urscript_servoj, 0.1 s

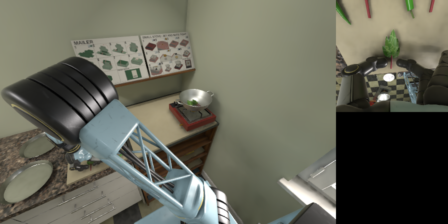R joints -52 32 -16 106 8 46 127, 550 396 22, 0 -7 -100, -7 -100 7, 20, tips 0 -23 157, 30 124 157, 0 21 160, -30 124 157. Torso joints 472. Camera 17 165 725, 70 -35 -63, -45 -89 0
servoj([-0.9141, 0.5609, -0.2759, 1.8453, 0.1336, 0.8018, 2.2216])
rq_move(221)
set_thumb([0.000, -0.023, 0.157])
set_index([0.030, 0.124, 0.157])
set_middle([0.000, 0.021, 0.160])
set_ring([-0.030, 0.124, 0.157])
set_torso([0.472])

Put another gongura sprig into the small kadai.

servoj([-0.9149, 0.5620, -0.2764, 1.8472, 0.1328, 0.7999, 2.2228])
rq_move(224)
set_thumb([0.000, -0.022, 0.158])
set_index([0.030, 0.124, 0.158])
set_middle([0.000, 0.019, 0.160])
